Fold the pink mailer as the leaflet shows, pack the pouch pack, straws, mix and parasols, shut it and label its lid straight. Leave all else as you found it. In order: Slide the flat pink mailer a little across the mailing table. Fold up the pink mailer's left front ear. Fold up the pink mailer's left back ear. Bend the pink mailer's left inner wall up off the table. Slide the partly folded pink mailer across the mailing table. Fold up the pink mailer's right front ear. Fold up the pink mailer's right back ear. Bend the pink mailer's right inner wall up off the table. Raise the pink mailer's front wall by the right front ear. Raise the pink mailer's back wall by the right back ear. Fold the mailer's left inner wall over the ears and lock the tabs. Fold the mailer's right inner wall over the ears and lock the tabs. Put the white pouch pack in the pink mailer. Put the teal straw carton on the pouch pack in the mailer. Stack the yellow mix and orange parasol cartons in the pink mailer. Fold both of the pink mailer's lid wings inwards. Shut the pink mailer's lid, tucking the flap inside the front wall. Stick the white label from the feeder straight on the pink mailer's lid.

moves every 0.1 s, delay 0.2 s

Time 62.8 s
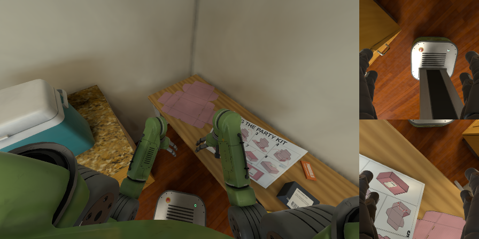C554 R542649311500600500401500515126t518426647i518574647m482574647r482426647e552614240 L477668317500600500599500485126t518574647i518426647m482426647r482574647e453622246

R500500499 L500500499
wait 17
R502499500501500499500 L498499503501500501500t500499500i500501500m500501500r500499500
R514499505503498492500 L492501521505500504500t500494500i500506500m500506500r500494500
R527499510506497484500 L483502541509501508500t500488500i500512500m500512500r500488500
R533496514507496480500 L475499549512501511500t500489500i500512500m500512500r500488500
R533493516508495478500e499511502 L469494548514501512500t500491500i500511500m500511500r500489500e503502511
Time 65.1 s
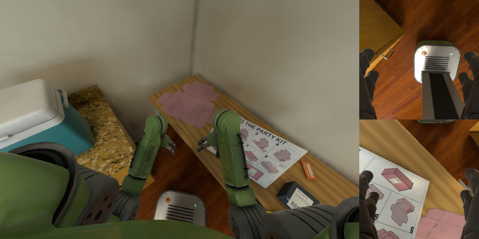C554 R548649314511599505401511513126t518426647i518574647m482574647r482426647e552616240 L473669327494600506599507485119t518568647i518432647m482432647r482568647e455624251

R531489516509495478500 L464489545515502513500t500494500i500511500m500511500r500489500
R530485516509495478500 L462485543516502515500t500495500i500511500m500511500r500489500
R527480517510495479500 L461480541516502516500t500495500i500511500m500511500r500489500
R525478518510494479500 L460477541517503517500t500493500i500511498m500511498r500489498
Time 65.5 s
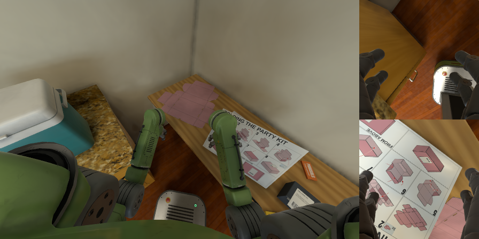C554 R563644321541589518409540509126t518426647i518574647m482574647r482426647e551619241 L457664347476593526595529486095t518557647i518446647m482446647r482554647e456624257

R523474520510493478500 L461473541517504517500t500492499i500511493m500511493r500489493
R519470521511493478500 L462469540517504518500t500491499i500512488m500512488r500488488
R514467521512492478500 L464464538517504519500t500491498i500507491m500507491r500493491
R510465520511491478500 L466459537517505520500t500491494i500504493m500504493r500496493
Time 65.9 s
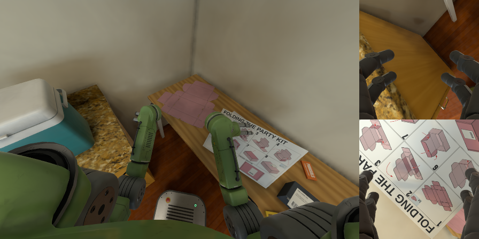C554 R573633331563569536424565509126t518426647i518574647m482574647r482426647e551623242 L440653365456576548584554491071t518548646i518461641m482461641r482539641e456626262

R506462519511491478500 L470454537517507521500t500491491i500503495m500503495r500497495
R501460520512490479500 L475451537517508523500t500493491
R496459519512489479500 L483447536516509523500t500496494
R491459518512489479500 L490445536516510524500t500497495
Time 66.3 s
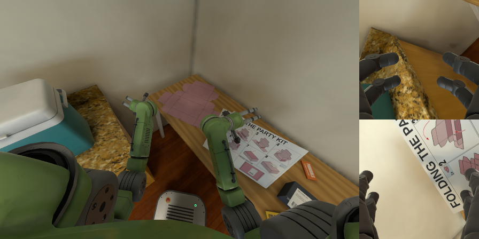C554 R577615341574539554447584513126t518426647i518574647m482574647r482426647e550626242 L426634382442547567563578500054t518537638i518467633m482467633r482533633e456627267

R484458517512488479500 L499442535516512525500t500497498i500501499m500501499r500499499
R479457516511487479500 L508441534516514525500t500497501i500506498m500506498r500494498
R474459513511486479500e501501494 L519442531515515525500t500499499i500499500m500499500r500501500
R469460511511485479500 L529444528514516526500t500500498i500498501m500498501r500502501
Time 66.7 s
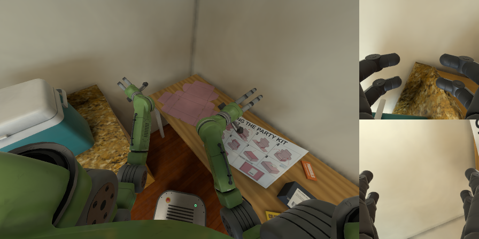C554 R570596349570506571472594520126t518426647i518574647m482574647r482426647e550629241 L425609398445510583533594511048t518533634i518469631m482469631r482531631e456627273

R463463509510485479500 L538447525514518527500i500497501m500497501r500503501
R459466507510485479500e500502499 L546452521513519527500e500501515
R455470505509484479500e502503496 L553457515512520527500e501497511
R452474502508483479500e502504495 L557464510511520527500e500489509
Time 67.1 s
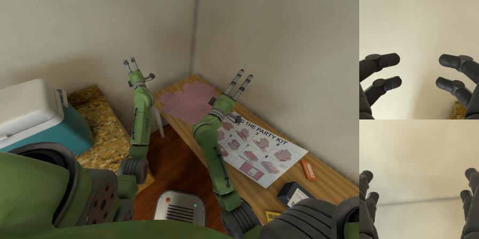C554 R554579354551475582496595531126t518426647i518574647m482574647r482426647e551629240 L440586411469476592500597525050t518533632i518467632m482467632r482533632e456627280

R449477498507483479500 L559471503510521528500
R447483496506483479500 L559480497508521528500
R446488494505483480500 L555490490507520529500
R446493492505483480500 L550500484506519529500
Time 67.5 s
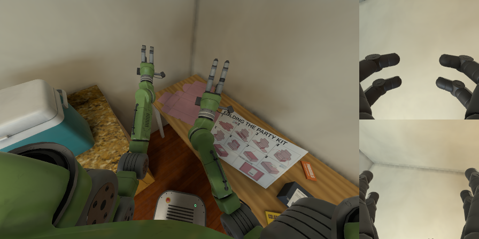C554 R531569354519455587516589542126t518426647i518574647m482574647r482426647e551631238 L466574413509459591472587542050t518533632i518467632m482467632r482533632e456620282

R446498490504483480500 L539512479505517530500
R446502488503484480500 L528522475503515530500
R447507485502484480500e501499497 L514532470500513530500e492493484
R448513483501484479500e501502497 L500539466498511530500e492499481
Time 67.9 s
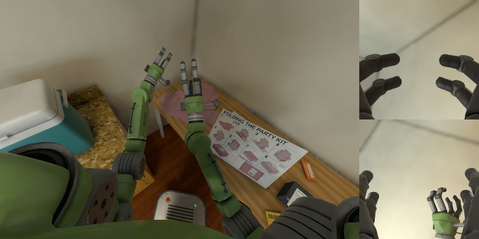C554 R506568350485449585529580553126t518426647i518574647m482574647r482426647e552631236 L484578405547466582450566556050t518533632i518467632m482467632r482533632e455616279

R451516481501485480500e501500498 L486545464497508530500e492508478
R453520480500485480500e502498498 L475549463495505529500e493510476
R452526478500484478500e502497497 L467548462493503526500e496510475
R448534474499482474500 L463545462492501524500
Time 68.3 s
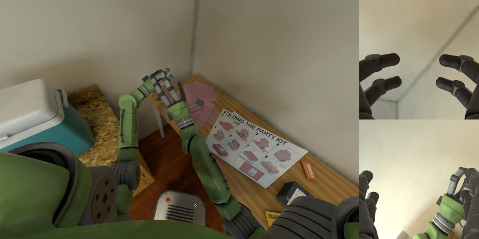C554 R487574344457457579538571560126t518426647i518574647m482574647r482426647e553632235 L480598391564495576432543560050t518533632i518467632m482467632r482533632e452618268

R454537473498481474500e512445483 L461542461491499522500e501507475
R453545473498479472500e505464493 L461538459490498520500e503512478
R444561470494476465500e502476498 L471529470491498514500e503511485
R443573470490477459500e502476498 L486510487
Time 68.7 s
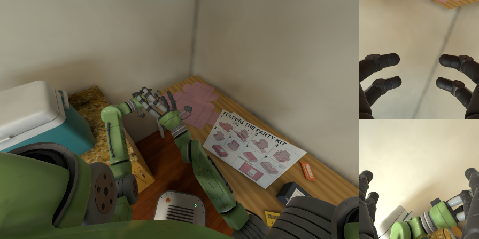C554 R475580336442463572544560567126t518426647i518574647m482574647r482426647e556621231 L463618374560526576420527554050t518533632i518467632m482467632r482533632e452622258

R457575479488483463500e502485498
R478558490e501491499
R496525497494498489500e501497499
hold
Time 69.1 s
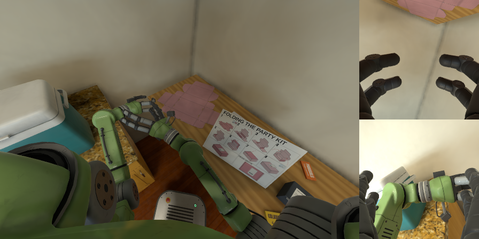C554 R460600328420493559549549572126t518426647i518574647m482574647r482426647e557616230 L459621371558531575419525552050t518533632i518467632m482467632r482533632e453622256

hold
hold
hold
hold
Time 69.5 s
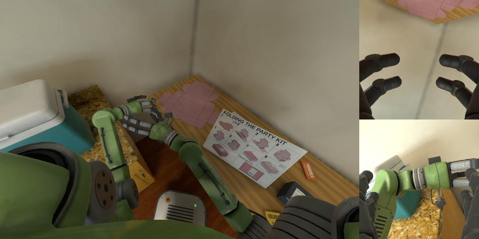C554 R460601328420495559550549572126t518426647i518574647m482574647r482426647e557616230 L459621371558531575419525552050t518533632i518467632m482467632r482533632e453622256

R500498499 L501499498
hold
hold
hold
R501497499 L500497499
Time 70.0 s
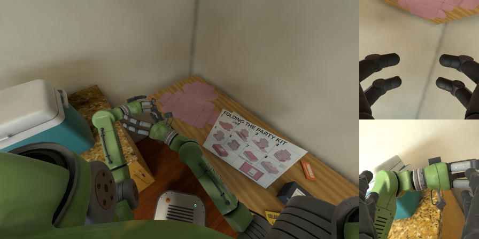C554 R460601328420495559550549572126t518426647i518574647m482574647r482426647e557616230 L460621371558531575419525552050t518533632i518467632m482467632r482533632e453622256

R501491499e500490500 L500490499e500491500
R500482499e500481500 L500482499e500482500
R500476498e500476500 L500476499e500476500
R501475498e500476500 L500475499e500476500
R501476499e500477500 L501476499e500477500
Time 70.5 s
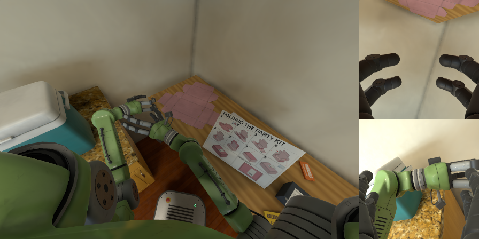C554 R460600327420495559550549572126t518426647i518574647m482574647r482426647e557614230 L459620371558531575419525552050t518533632i518467632m482467632r482533632e453621256

R500481499e500480500 L501481499e500479499
R500489499 L500489499e500487499
L500496499
hold
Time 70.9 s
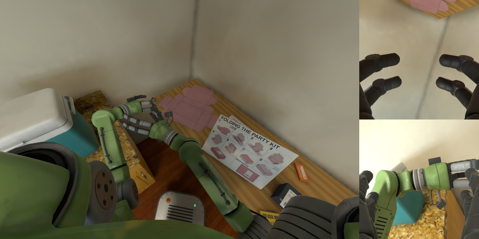C554 R460600327420495559550549572126t518426647i518574647m482574647r482426647e557615230 L459621371558531575419525552050t518533632i518467632m482467632r482533632e453622256

hold
hold
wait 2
Re500499500 Le499508502
hold
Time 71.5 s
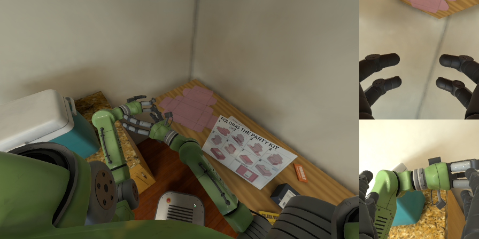C554 R460600327420495559550549572126t518426647i518574647m482574647r482426647e557615230 L459621371558531575419525552050t518533632i518467632m482467632r482533632e453622256

hold
hold
hold
hold
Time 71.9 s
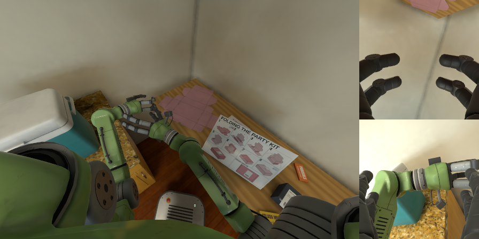C554 R460599327420495559550549572126t518426647i518574647m482574647r482426647e557614230 L459619371558531575419525552050t518533632i518467632m482467632r482533632e452623256

B502500499
B507501494
B515502487
R501501502 B523503480
B531504475
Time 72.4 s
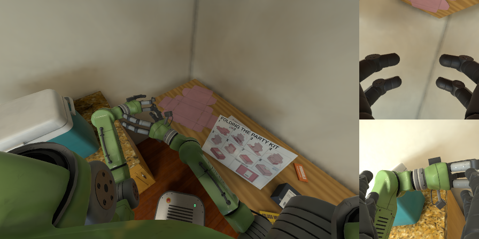C553 R460599328420495559550549572126t518426647i518574647m482574647r482426647e557614232 L459619371558531575419525552050t518533632i518467632m482467632r482533632e453623259

B539505469
B545505463
B550505458
B554506455
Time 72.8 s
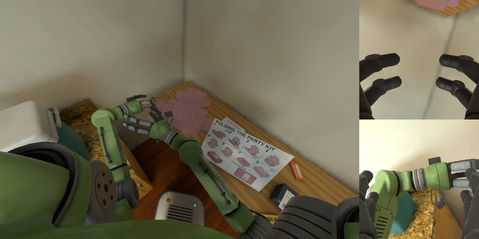C553 R460599328420495559550549572126t518426647i518574647m482574647r482426647e557614233 L460619371558531575419525552050t518533632i518467632m482467632r482533632e453623261

B557506452
B559506450
B560506450
B559506451
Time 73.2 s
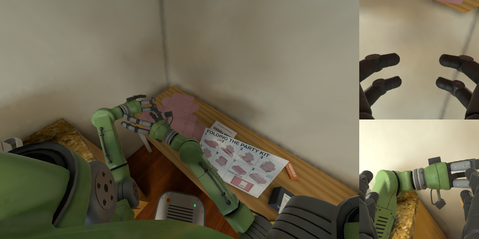C554 R460599328420495559550549572126t518426647i518574647m482574647r482426647e558614232 L460619371558531575419525552050t518533632i518467632m482467632r482533632e454623261

B558506452
B555506454
B551505458
B545505462
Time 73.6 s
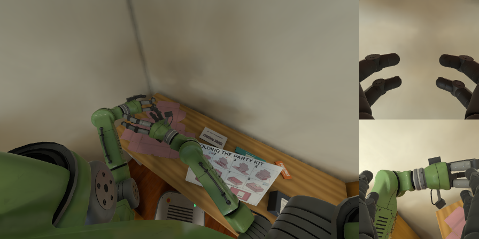C554 R460599327419495559550549572126t518426647i518574647m482574647r482426647e557614231 L460620371558532575419525552050t518533632i518467632m482467632r482533632e453623259

B539505467
B532504473
B525503479
B517502486
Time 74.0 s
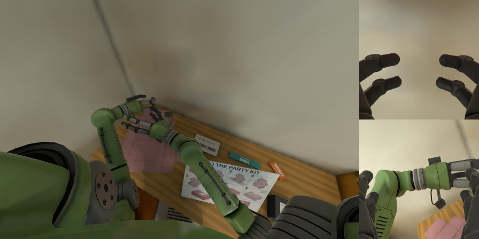C554 R460599327419495559550549572126t518426647i518574647m482574647r482426647e557614228 L459620370558532575419525552050t518533632i518467632m482467632r482533632e452623255

B509501493
hold
hold
hold
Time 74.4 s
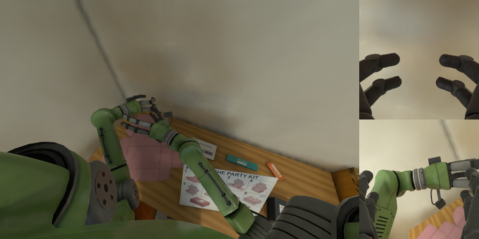C554 R460599327419495559550549572126t518426647i518574647m482574647r482426647e557614228 L459620370558532575419525552050t518533632i518467632m482467632r482533632e452623254

hold
hold
hold
hold
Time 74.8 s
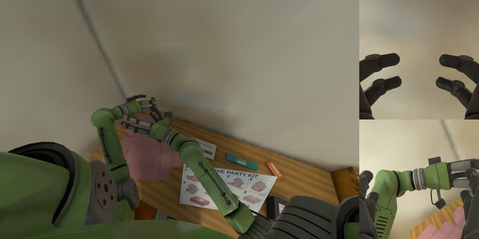C553 R460599328419495559550549572126t518426647i518574647m482574647r482426647e557614231 L459619371558531575419525552050t518533632i518467632m482467632r482533632e452623257

hold
hold
R500503497500499498500 L496500497499500501500
R496521497498494486500 L477508496495499505500
